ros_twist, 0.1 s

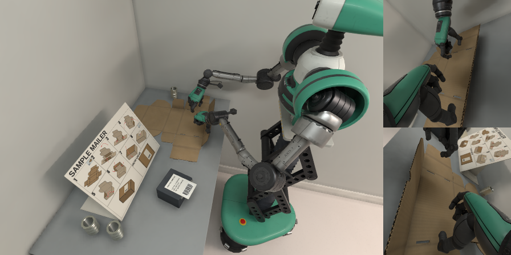R 490 -198 53, 7 -3 -100, 38 92 0, 36, tips 15 12 112, 15 82 113, 6 44 74, -10 40 66, -22 39 60. L 419 -15 91, 12 -10 -99, -64 75 -15, 36, tips 15 -12 112, 15 -82 113, 6 -43 74, -10 -40 66, -22 -39 60. Base. Camera 317 809 878, 14 -71 -69, -98 -21 2

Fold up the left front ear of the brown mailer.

right_twist: {linear: {x: -0.008, y: 0.009, z: -0.133}, angular: {x: 0.00, y: 0.00, z: 0.00}}
right_gripper: {position: 0.036}
right_thumb: {thumb_x: 0.000, thumb_y: 0.000, thumb_z: 0.000}
right_index: {index_x: 0.000, index_y: 0.000, index_z: 0.000}
right_middle: {middle_x: 0.000, middle_y: 0.000, middle_z: 0.000}
right_ring: {ring_x: 0.000, ring_y: 0.000, ring_z: 0.000}
right_little: {little_x: 0.000, little_y: 0.000, little_z: 0.000}
left_twist: {linear: {x: -0.106, y: 0.079, z: -0.026}, angular: {x: -0.20, y: -0.22, z: 0.47}}
left_gripper: {position: 0.036}
left_thumb: {thumb_x: 0.000, thumb_y: 0.000, thumb_z: 0.000}
left_index: {index_x: 0.000, index_y: 0.000, index_z: 0.000}
left_middle: {middle_x: 0.000, middle_y: 0.000, middle_z: 0.000}
left_ring: {ring_x: 0.000, ring_y: 0.000, ring_z: 0.000}
left_little: {little_x: 0.000, little_y: 0.000, little_z: 0.000}
cmd_vel: {linear: {x: 0.000, y: 0.000}, angular: {z: 0.00}}
